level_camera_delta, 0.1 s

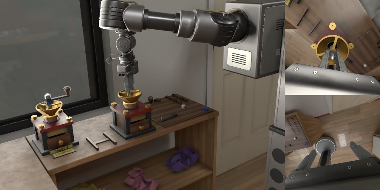R 531 306 1769, 0 100 0, 85 0 52, 110. L -83 470 1367, 0 100 0, 45 0 89, 21. Base. Camera 674, -2 35 94, 100 5 0

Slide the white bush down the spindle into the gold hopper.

R500500500 L500504500500500500479 B500500500
